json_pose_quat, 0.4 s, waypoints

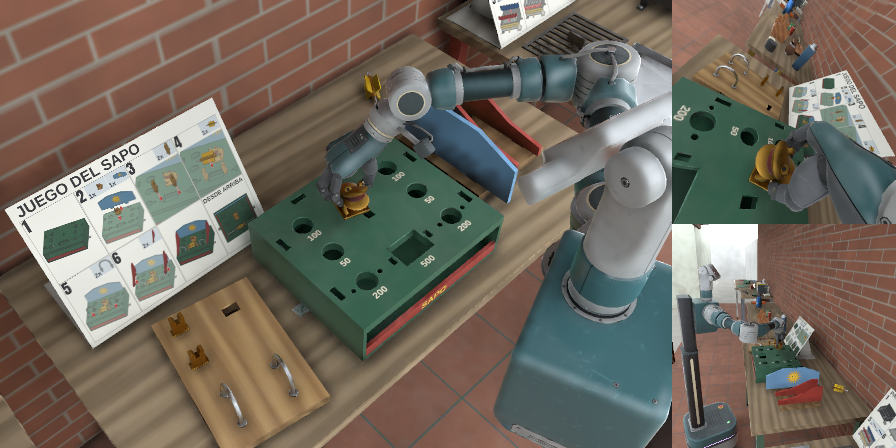R 494 -255 183, 5 -2 -100, 62 79 2, 36, tips 15 21 124, 23 68 126, 6 75 125, -10 43 56, -22 42 51. Base. Camera 90 528 1152, 31 -56 -77, -88 -47 -1
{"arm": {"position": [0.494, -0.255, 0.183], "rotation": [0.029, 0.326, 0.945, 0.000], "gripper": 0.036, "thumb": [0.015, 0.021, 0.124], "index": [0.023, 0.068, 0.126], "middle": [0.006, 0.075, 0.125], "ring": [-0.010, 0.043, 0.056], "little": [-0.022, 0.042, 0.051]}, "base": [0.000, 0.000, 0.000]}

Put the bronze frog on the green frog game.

{"arm": {"position": [0.474, -0.288, 0.172], "rotation": [0.030, 0.219, 0.975, 0.000], "gripper": 0.021, "thumb": [0.018, 0.052, 0.115], "index": [0.022, 0.052, 0.121], "middle": [0.006, 0.060, 0.120]}}
